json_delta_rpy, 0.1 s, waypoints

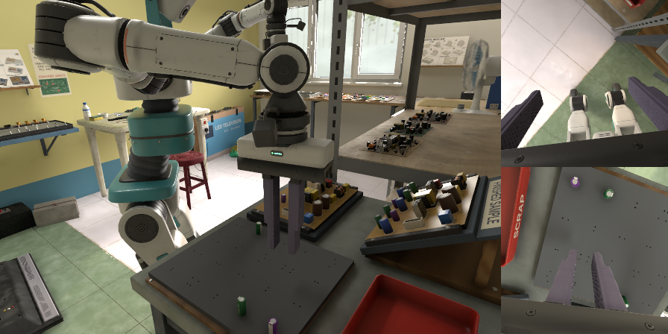R 279 -642 945, 0 1 -100, -78 62 0, 22. L 439 39 1118, 0 0 -100, 0 -100 0, 128. Base. Camera 170 -1041 1217, 14 93 -34, 99 -16 -4

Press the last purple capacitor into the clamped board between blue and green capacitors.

{"right": {"position": {"x": -36.5, "y": -84.8, "z": -10.0}, "rotation": {"roll": -0.4, "pitch": 0.5, "yaw": -3.8}}, "left": {"position": {"x": -0.5, "y": 0.8, "z": 0.6}, "rotation": {"roll": 0.1, "pitch": 0.0, "yaw": 0.0}}}
